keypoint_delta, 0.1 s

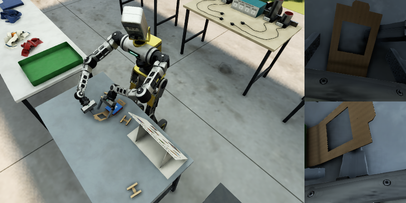R -434 1234 806, 57 67 -49, -65 0 -76, 0. L -378 1198 821, -48 69 -54, -75 -1 66, 110. Base. Camera 1256, 0 79 61, 100 0 0

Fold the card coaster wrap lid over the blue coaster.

R500500500 L526480531500499498500497498 B500500500
